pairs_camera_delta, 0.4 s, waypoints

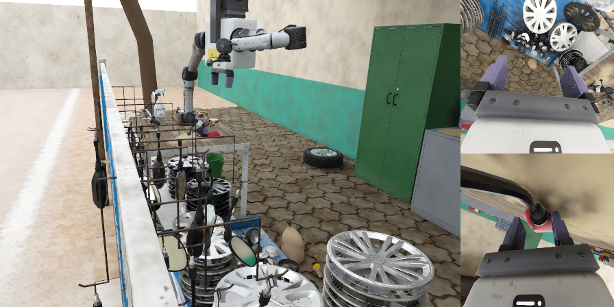R -202 -161 2750, 65 66 37, -65 25 72, 48. L -42 -336 1697, -10 96 27, -67 -26 70, 94. Base. Camera 1584, 2 -95 -30

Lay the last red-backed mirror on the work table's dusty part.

R: position x=-39 y=-44 z=-53 rotation rx=-0.6 ry=+1.5 rz=+5.9 grip=+14 | base forward=+0 left=+0 turn_left=+0.0
